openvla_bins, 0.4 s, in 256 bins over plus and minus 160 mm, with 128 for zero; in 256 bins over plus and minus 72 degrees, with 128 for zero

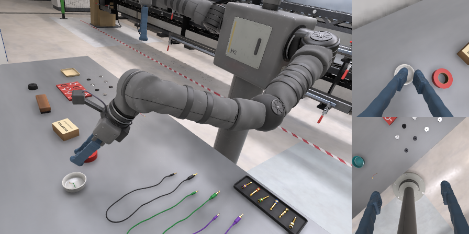R -141 -358 1004, -14 84 52, -15 -53 83, 124. L -244 99 596, -68 62 39, 2 -52 85, 12. Camera 524, 14 -84 -52

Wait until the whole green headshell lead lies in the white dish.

128 128 128 128 128 128 255 133 121 126 128 129 127 25
